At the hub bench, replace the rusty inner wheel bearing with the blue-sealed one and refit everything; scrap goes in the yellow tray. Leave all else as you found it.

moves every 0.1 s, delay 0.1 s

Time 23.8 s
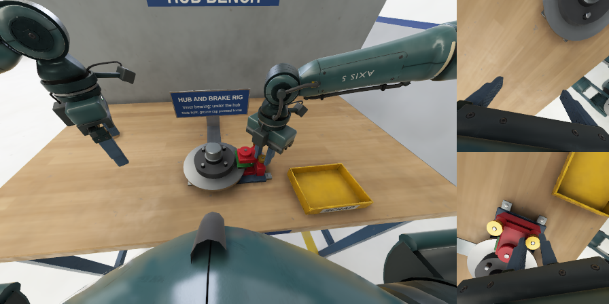C546 R521585320500600500566500425025e589508299 L430563312500600500557500418110e373523267 E495546

R500500499500444499500e502506502
R500500499500445499500
R500500499500445499500
R500500499501445498500
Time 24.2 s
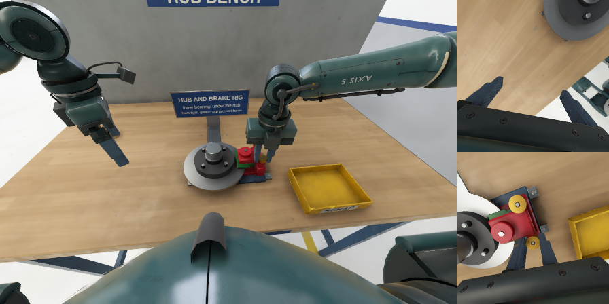C546 R520585320499600500600501499025e591512300 L431563312500600500557500418110e373523267 E495546

R500500499501445498500e500505502
R501500499501445498500
R501500499501445498500
R501500499501445498500e501504501
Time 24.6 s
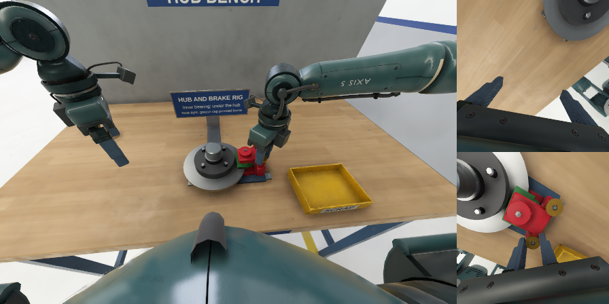C546 R520585320499600499560501580025e592516300 L431563312500600500557500418110e373523267 E495546

R501500499502444498500
R501500499502444498500
R501500499502445499500e500503501
R501500499502445499500
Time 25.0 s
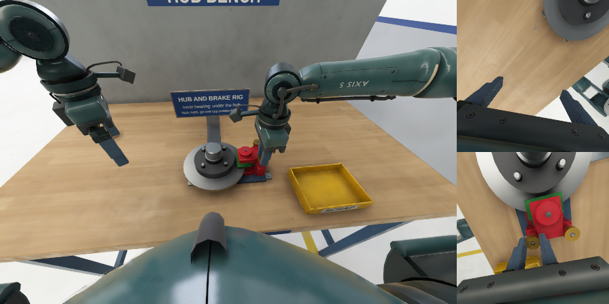C546 R520585320499600499481501598025e593519301 L430563312500600500557500418110e373523267 E495546

R501500500502445499500
R501500500502445499500
R501500500502445500500e501503500
R501500500502444500500
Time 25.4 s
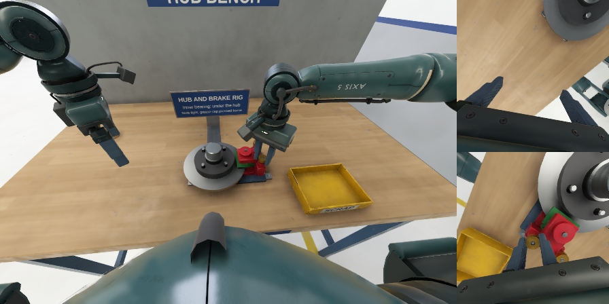C546 R520585320500600499414501552025e593521302 L431563312500600500557500418110e373523267 E495546

R500500500502444500500
R500500500501445500500
R500500500501445500500e501504500
R500500500501445500500
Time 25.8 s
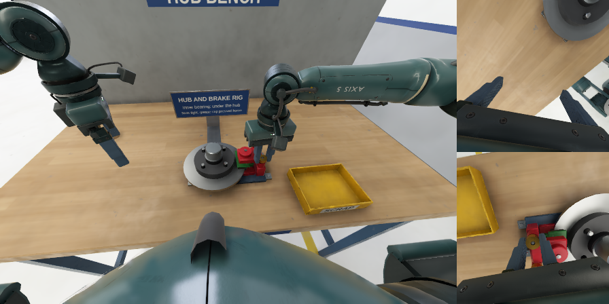C546 R520585320500600500402500481025e593523302 L430564312500600500557500418110e373523267 E495546

R500500500501445500500
R500500500501449500500e500502500
R500500499501468500500
hold
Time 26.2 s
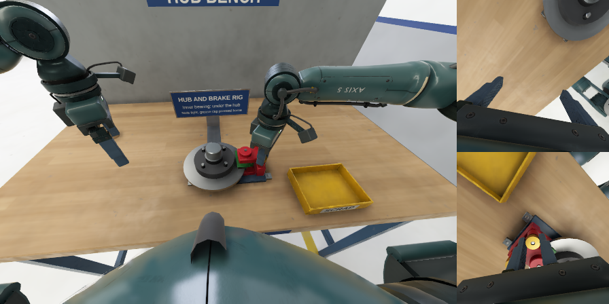C546 R521585320500600500452500412025e593525302 L430563312500600500557500418110e373523267 E495546

hold
hold
R500500499500523500517
R500500499500546500500
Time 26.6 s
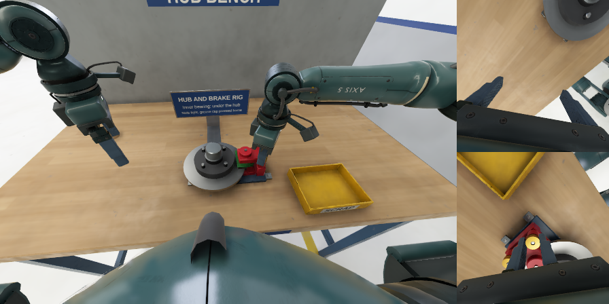C546 R521585320500600500451500413025e593525302 L431563312500600500557500418110e373523267 E495546

R500500500501555500500e500494499
R500500501501556500500
R500500500500555501500
R500500500500555501500e499495499
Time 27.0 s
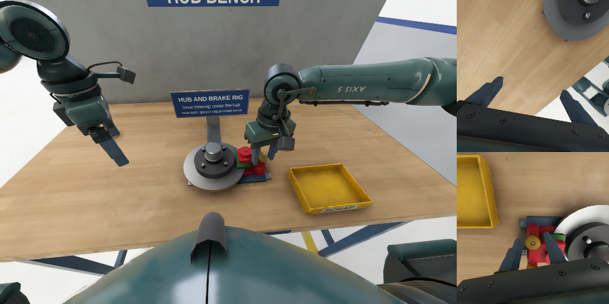C546 R521585320500600500403500476042e593523302 L431563312500600500557500418110e373523267 E495546

R500500500500555501500
R500500501500555501500
R500500500500555501500e499494499
R500500500500555500500
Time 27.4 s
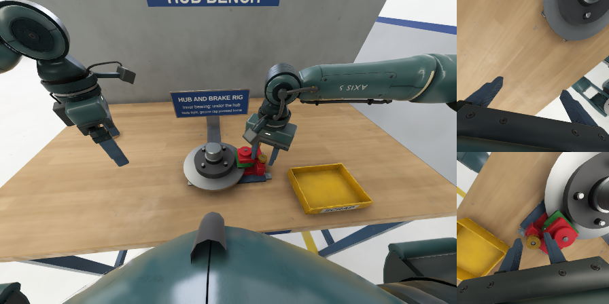C546 R521585320500600500417500556042e593521302 L431563312500600500557500418110e373523267 E495546

R500500500500555500500
R500500500500555501500e500494498
R500500500500555501500
R500500500500555501500
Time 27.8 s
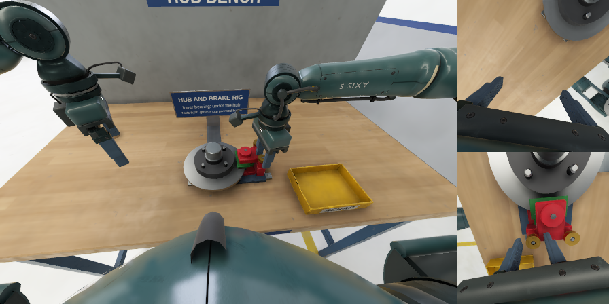C546 R521585320500600500476500597042e593519301 L430563312500600500557500418110e373523267 E495546

R500500500500555501500e497493499
R500500500500555501500
R500499500500555500500
R500500500500555500500e497492499
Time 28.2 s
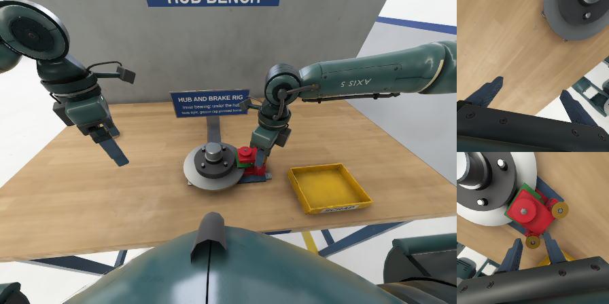C546 R521585320500600500564500577042e592516301 L431563312500600500557500418110e373523267 E495546

R500500500500555501500
R500500500500555501500
R500500500500555501500e497491498
R500500500500555501500
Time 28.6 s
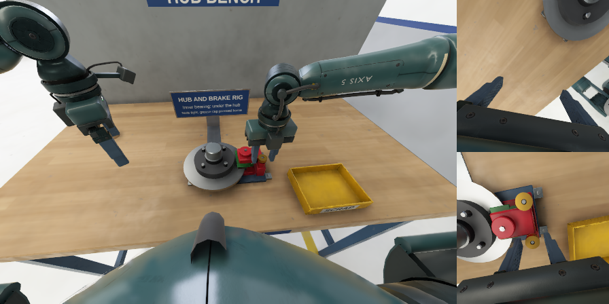C546 R521585320500600500600500503042e591513300 L431563312500600500557500418110e373523267 E495546

R500500500500555500500
R500500500499555500500e496491498
R500500500500555501500
R500499500500551501472
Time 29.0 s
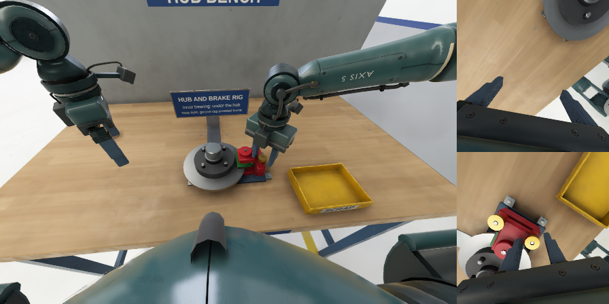C546 R521585320500600500569500428042e590509299 L430563312500600500557500418110e373523267 E495546

R500500500500532500500
R500500500500507500500
R500500500500478500500
R500500499500456499500e502506502
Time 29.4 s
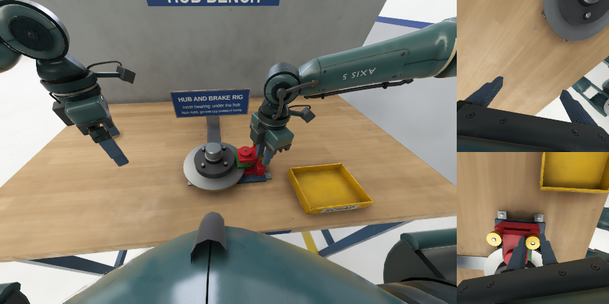C546 R521585320500600501543501410024e589507298 L431563312500600500557500418110e373523267 E495546

R500500499500446499500
R500499499500444499500
R500499499500445499500e502507502
R500499499500445499500
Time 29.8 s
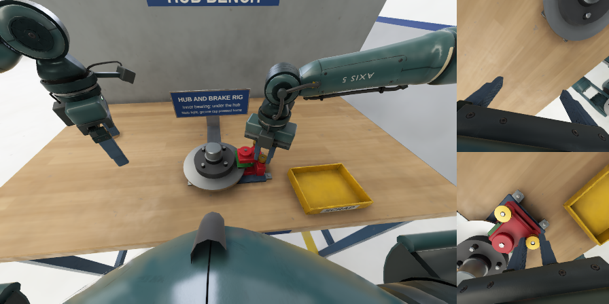C546 R520585320500600501595501468024e591511299 L431563312500600500557500418110e373523267 E495546

R500499499500445499500
R500499499500445498500
R500499499500444498500e500504502
R500499499500444498500
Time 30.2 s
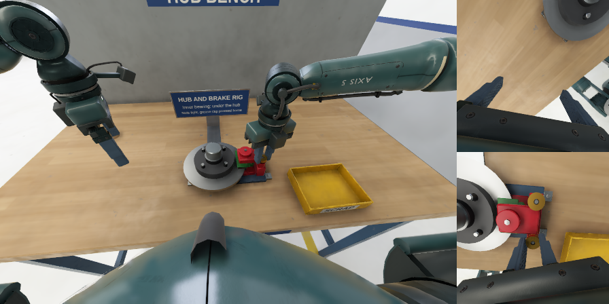C546 R520585320499600500592501539024e592514300 L430563312500600500557500418110e373523267 E495546

R501499499501445498500
R501499499501445498500
R501498499501444498500e499502501
R500498499501444498500
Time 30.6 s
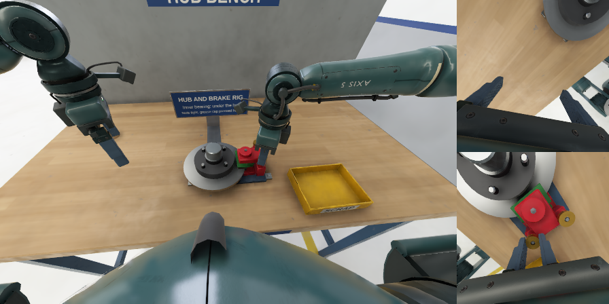C546 R520585320499600499522501597024e593518301 L431563312500600500557500418110e373523267 E495546

R500498499501445498500
R500498499502445499500
R500498499502444499500e501502500
R500498499501444499500
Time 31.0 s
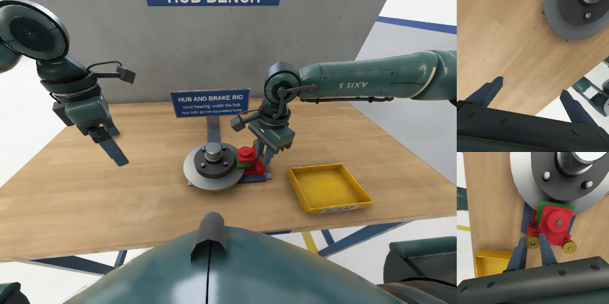C546 R520584320500600499443501582024e593520301 L430563312500600500557500418110e373523267 E495546

R500498499501445500500
R500498499501445500500
R500497499501444500500e501502500
R500497499500444500500
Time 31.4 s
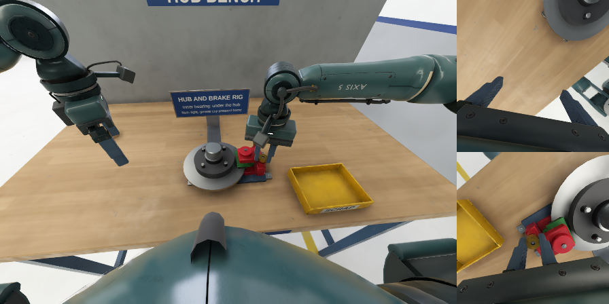C546 R520584320500600500401500512024e593522302 L431563312500600500557500418110e373523267 E495546

R500497499500445500500
R500497499500445500500
R500497499500445499500e501501500
R500497499500448499500
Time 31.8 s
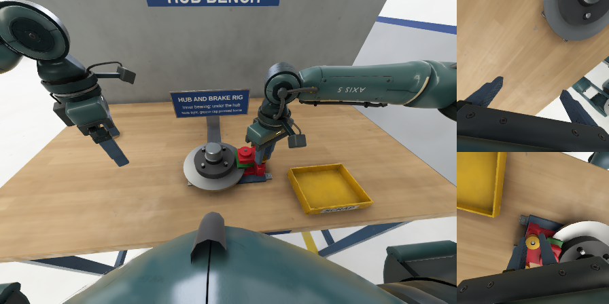C546 R520584320500600500424500434024e593525302 L431563312500600500557500418110e373523267 E495546

R500497499500467500500
hold
hold
hold
